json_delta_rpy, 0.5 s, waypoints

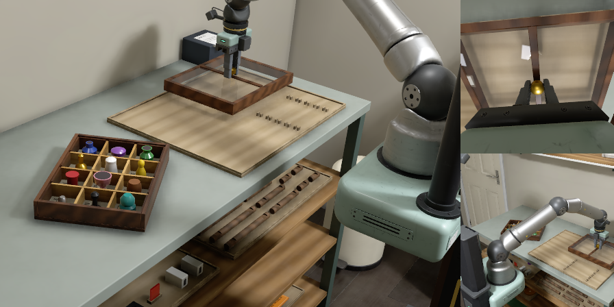R 667 -220 74, 0 0 -100, 0 -100 0, 25. Camera -344 1392 834, 46 -75 -47, -83 -56 8

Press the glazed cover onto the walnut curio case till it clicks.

{"arm": {"position": {"x": -12.5, "y": 89.4, "z": 57.2}, "rotation": {"roll": -0.3, "pitch": 0.0, "yaw": 4.1}, "grip": 0.00}}
